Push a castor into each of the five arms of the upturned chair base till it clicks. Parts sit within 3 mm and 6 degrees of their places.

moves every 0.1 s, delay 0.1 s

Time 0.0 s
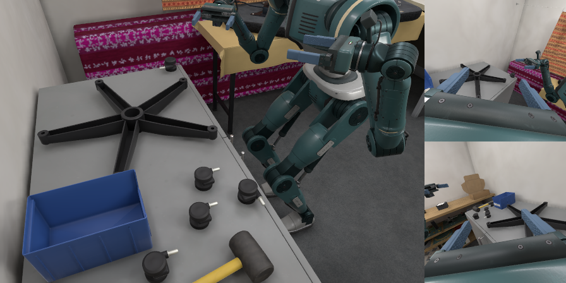C541 R498597513474507404403497526110e553654583 L550577427414508551551507585110e623642414

hold
B504500494
B514501480
B526501462
B536501449
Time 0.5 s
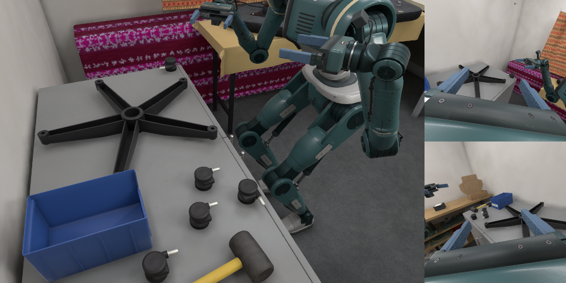C541 R495596516470506405405497530110e553654584 L543577428416507554555508583110e618642413

B539501444
B536501448
B527501459
B515501477
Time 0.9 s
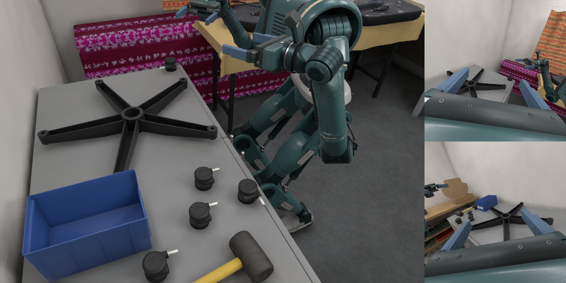C541 R480597528455507411410497544110e549654586 L513577433426508567568507573110e586642407

hold
hold
hold
hold
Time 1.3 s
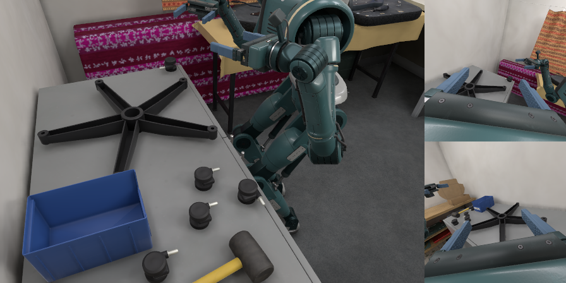C541 R479597530453506412412497547110e548654587 L510577434428508569569507572110e578642406

hold
hold
R497502495502500499465 L493504491498501500475
R494505490504500497500 L485509480495503499500
R491508484508501495500 L478514470487507498500
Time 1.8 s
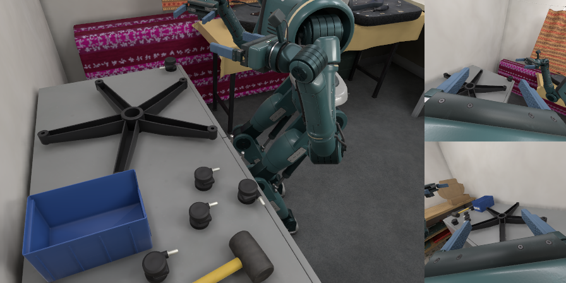C541 R478597529453509412412497546101e546654587 L508579432429509570570509571100e577641404

R490509481511501493500 L475518466479511497500
R489510480512501492500 L477520467474515497500
R489511481513501491500 L481520471472519497500
R490511482513502491500 L486522475472522498500
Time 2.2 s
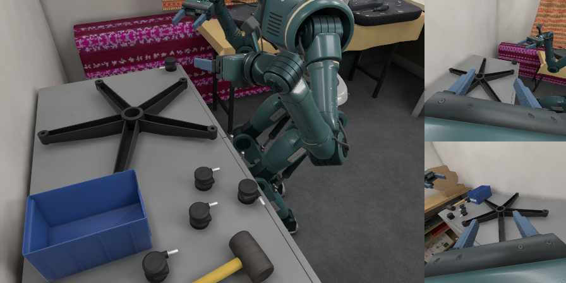C541 R474601521454525415412499547075e536650587 L498586419441531575581523554085e572629392

R490511482513502492500 L489524478473524498500e498443470
R491511483512502493500 L491524482477523498500e501443475
R492511484511502494500 L493523484480522499500e492455484
R492513485510501494500 L494524486483522499500e483470492
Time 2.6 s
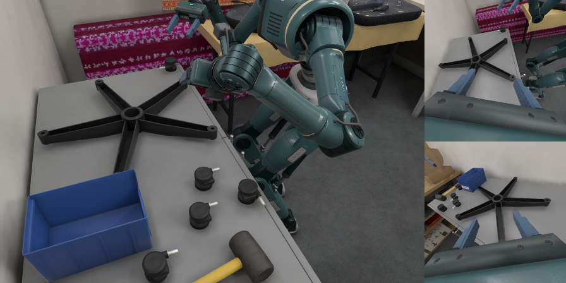C541 R469607512456549424413500550075e519643584 L492598409473565571594534505085e568602378

R492515486510501494500 L495524486485521498500e476485498
R493516487509501494500 L495524487487520497500e473495502
R494518488508501495500 L495523489489520497500e473496503
R494520489508501495500 L496522491490520497500e479491502
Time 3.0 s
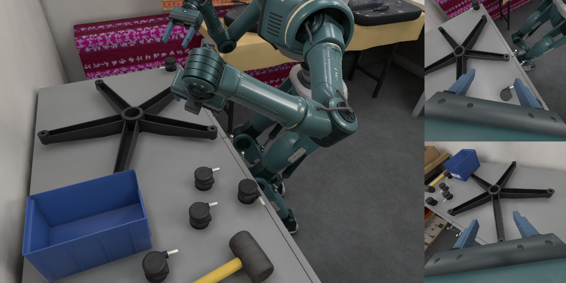C541 R465614506461563433414501552075e513639579 L490608402497580560590528468085e557597379

R494521490508502495500 L497522492491519497500e483486501
R494523490508502496500 L497522491493519496500e486482501
R495524490507501496500e494495501 L497523491494519495500e485479501
R495523491506501497500e493494505 L498524490495519495500e483480502
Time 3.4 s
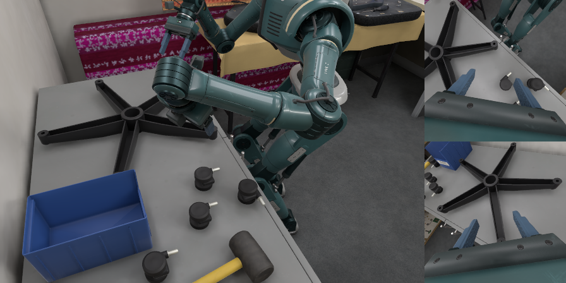C541 R463624501464573443416500554075e511637577 L489618398518586548578518439085e550590379

R495523492505501497500 L499526490495520494500e480484505
R496521492504501497500 L499532489496523492500e474487509
R497520493503501498500 L499538489497525490500e468491513
R497514495502500499500 L501538490498523491500e471498513
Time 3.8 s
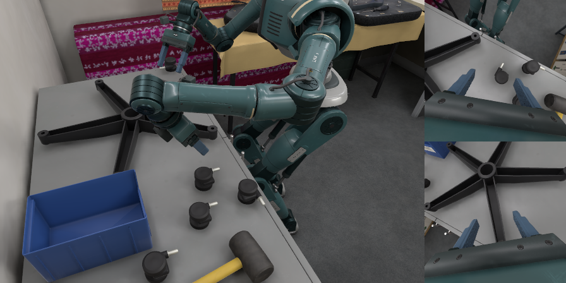C541 R461632498466579448416500555075e510637576 L489629394538585536558508419085e542585382

R498508497502500499500 L503534492499518493500e479504511
R500504498 L504527496499511495500e487508508
R500501499 L504519499499505497500
L503510501
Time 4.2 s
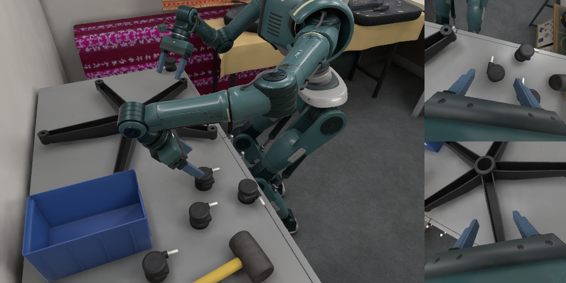C541 R460637496467581451417500555075e511637575 L489643391556580521534501406085e532586387

hold
hold
hold
L504509500500499500500
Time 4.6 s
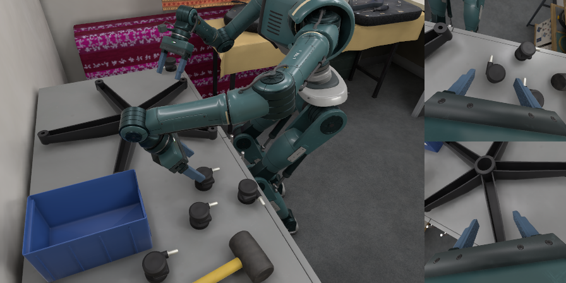C541 R460637497467581451417500555075e511637575 L490646391557580520533500406085e532587387

L508520501500498501500
L510527502
L511528504500499500500
L509525504
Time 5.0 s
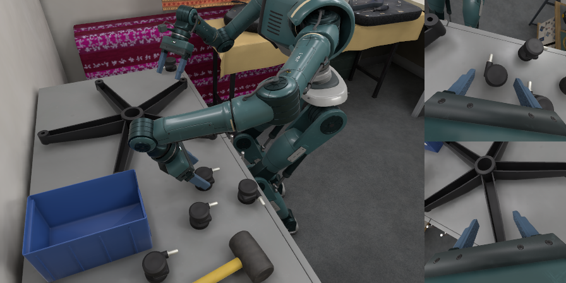C541 R460637497467581451417500555075e511637575 L494655392556580521535500406085e534589386

L507521502500499500460
L504513501500500500460
L502506501500500500460
L500502501500500501460
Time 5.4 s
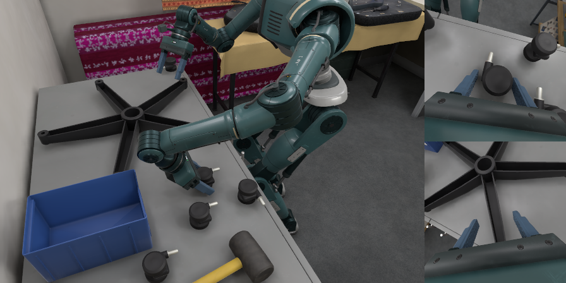C541 R460637497467581451417500555075e511637575 L497663393556580521536500407063e536593386

L500501500500500501460
L500500500500500500460
L500500500500500500490
L500500500500500500490
L500500500500500500490
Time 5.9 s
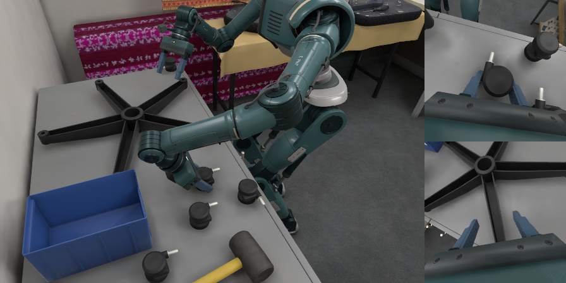C541 R460637497467581451417500555075e511637575 L497663393556580521536500407052e536592385

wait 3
R500505499 L499488500499499500500
R500511497 L496475499496498501500
R501517496 L489464497490495502500
R500521496 L482458496483492503500
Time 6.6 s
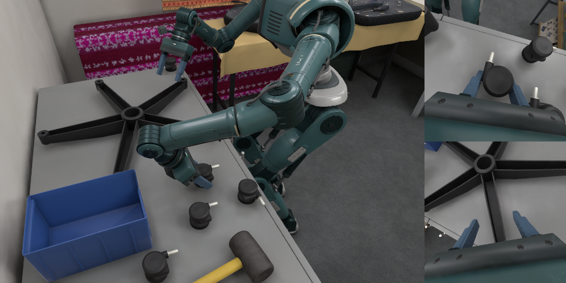C541 R460640496467581451417500555075e513638575 L495656392554582519538496408052e537589384

R499523496499500501500 L476461495477490505500
R499523496 L472468495474488507500
R499520497 L469474494473486508500
R499517498500500500460 L467479494472485510500e483484509
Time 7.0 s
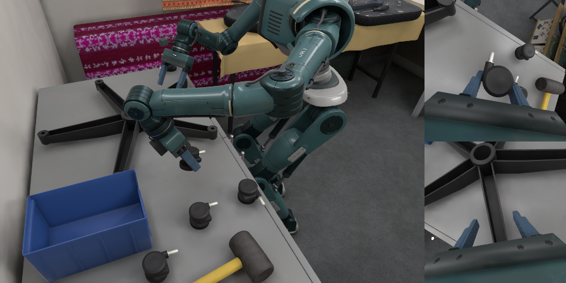C541 R460649494467580450417500555075e516640576 L486641390546589500552473419052e534583385

R499513498500500500460 L467483494472484513500e484484510
R500508499500500500460 L467486494472484515500e482487512
R500503499500500500460 L467489493473485516500e481493513
R499501500500500500460 L466491493474485517500
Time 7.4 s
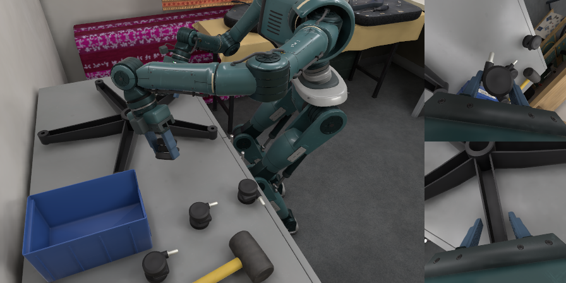C541 R459655493467580450417500555053e518642576 L471634388532590471575457450052e526577390

R500499500500500500460 L466492494474485519500
R500500500500500500464 L466493494475486521500
L466494494476487522500
L467497495477488522500
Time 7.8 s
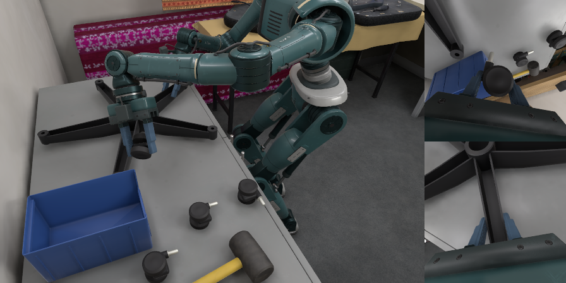C541 R459655493467580450417500555035e518642576 L456630385516580443594469484052e518576397

L471503496480490520500
L478508496485493517500
L487512497491496511500
L494513499496499505500
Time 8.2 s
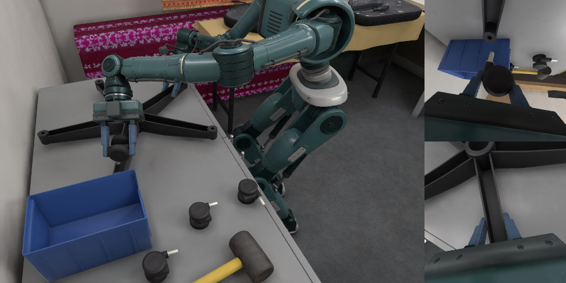C541 R459655493467580450417500555035e518642576 L442631383504562422600500505052e510580407

L498508500499500501500
hold
L500500500500500500500
hold
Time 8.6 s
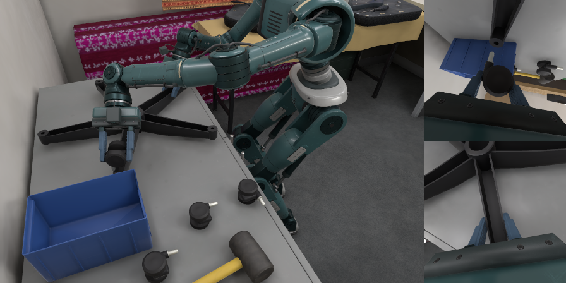C541 R459655493467580450417500555035e518642576 L441634383503561421600502505052e510581407

L501501500
L502503500
L503505499
L502507499
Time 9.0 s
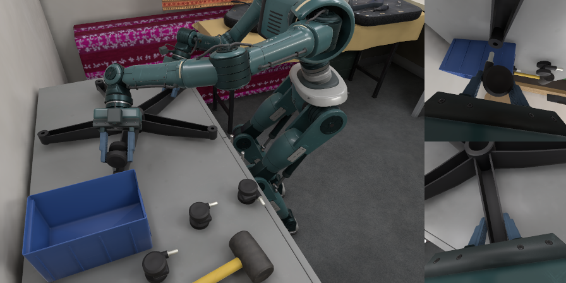C541 R459655493467580450417500555035e518642576 L442635383502561421600502505052e510582407

L501508499
L500509500
L500509500
L500508500
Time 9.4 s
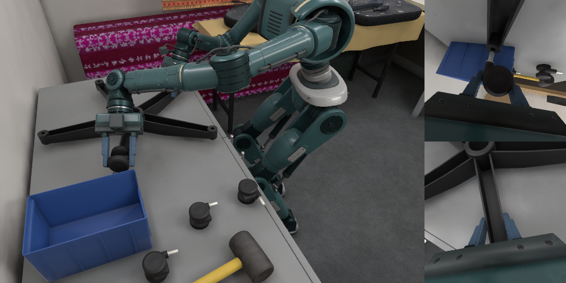C541 R459655493467580450417500555035e518642576 L442639383503561421600502505052e510584407

L500508501
L500510501
L500511500
L500511500
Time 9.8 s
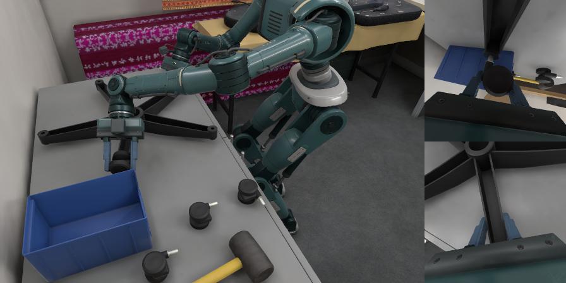C541 R459655493467580450417500555035e518642576 L442643383503561421600502505052e510585408

L500512500
L500515500
R500501500 L501519500
L501518500
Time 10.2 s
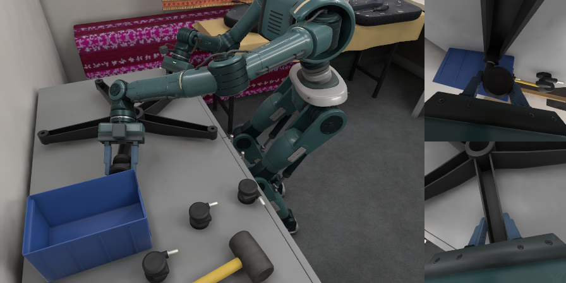C541 R459654493466580450417499555035e518642576 L442646383502560420600504505053e509587409

L501512501
L501501501
R500504501 L502491501
L501490500
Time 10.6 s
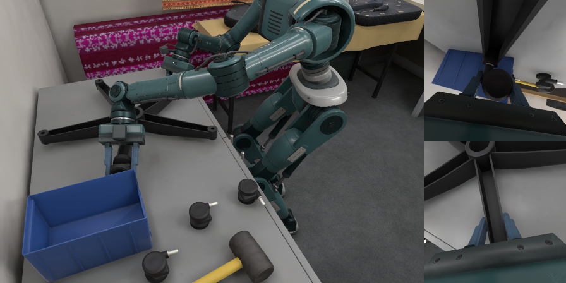C541 R459655493466580450417500555035e518642576 L442646383502560420600503505052e509588409

hold
hold
hold
R500498501501500501524 L500498499500499501518
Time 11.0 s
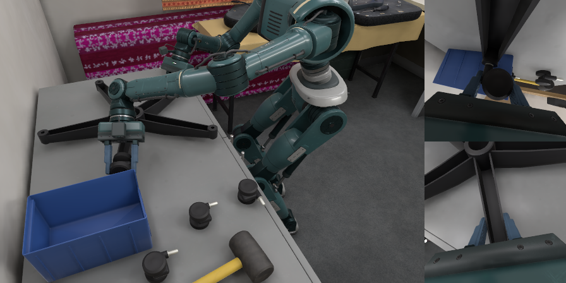C541 R459655493467580449417501555035e518642576 L442645383503561421600501504052e509587409

R500497501
R500497500 L500501500
R500497500 L500500501
R501491501 L501490504500500502500
